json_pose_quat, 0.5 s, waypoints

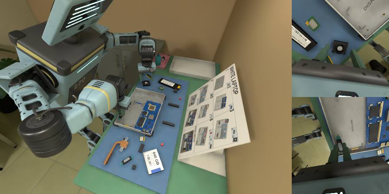R 385 -100 55, 0 0 -100, 100 1 0, 14. L 417 224 61, -1 3 -100, -90 -45 0, 66. Base. Camera 666 -494 646, -24 67 -71, 94 34 1
{"right": {"position": [0.385, -0.100, 0.055], "rotation": [0.001, -0.704, -0.710, -0.001], "gripper": 0.014}, "left": {"position": [0.417, 0.224, 0.061], "rotation": [0.011, -0.850, 0.527, 0.014], "gripper": 0.066}, "base": [0.000, 0.000, 0.000]}

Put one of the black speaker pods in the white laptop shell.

{"right": {"position": [0.385, -0.098, 0.043], "rotation": [0.001, -0.704, -0.710, -0.002], "gripper": 0.007}, "left": {"position": [0.414, 0.229, 0.051], "rotation": [0.009, -0.861, 0.508, 0.015]}}
